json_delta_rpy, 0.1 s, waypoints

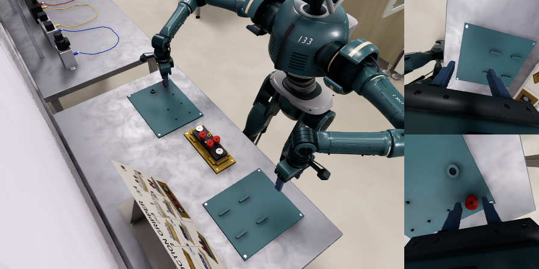R 406 -425 46, 0 0 -100, -31 -95 0, 43. L 397 333 167, 0 0 -100, 100 -2 0, 69. Base. Camera 911 584 1035, -36 -51 -78, -81 58 0

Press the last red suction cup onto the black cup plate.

{"right": {"position": {"x": 0.8, "y": 0.2, "z": -11.6}, "rotation": {"roll": 0.2, "pitch": 0.2, "yaw": 0.6}}, "left": {"position": {"x": -0.8, "y": 0.4, "z": -0.8}, "rotation": {"roll": -0.4, "pitch": -0.2, "yaw": 0.4}}, "base": {"forward": -0.2, "left": 0.8, "turn_left": 0.0}}
